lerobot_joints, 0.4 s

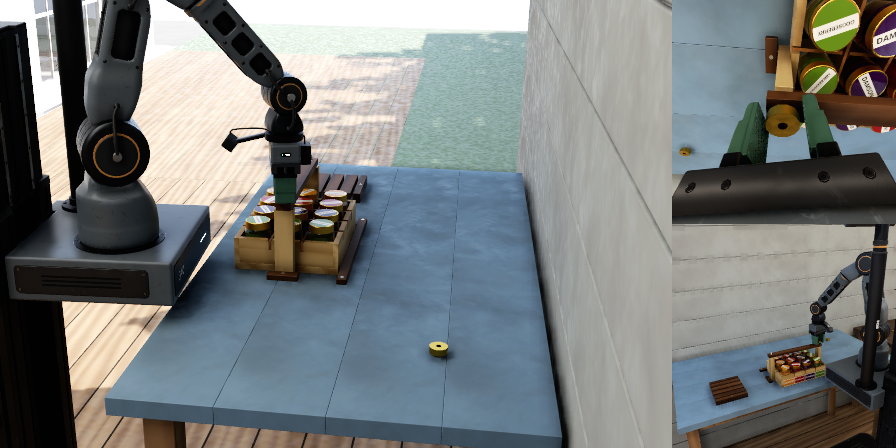R joints -24 4 135 0 41 -167, 338 125 965, 0 0 -100, -19 98 0, 36. Torso joints 513. Base. Camera 562 -1474 1492, -8 94 -34, 100 8 1
{"j1.pos": -24.3, "j2.pos": 4.3, "j3.pos": 135.3, "j4.pos": -0.1, "j5.pos": 40.5, "j6.pos": -166.7, "grip.pos": 39, "t1.pos": 512.6, "forward.pos": 0.0, "left.pos": 0.0, "turn_left.pos": 0.0}

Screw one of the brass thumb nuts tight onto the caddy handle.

{"j1.pos": -24.3, "j2.pos": 4.3, "j3.pos": 135.3, "j4.pos": -0.2, "j5.pos": 40.5, "j6.pos": -166.6, "grip.pos": 24, "t1.pos": 512.6, "forward.pos": 0.0, "left.pos": 0.0, "turn_left.pos": 0.0}
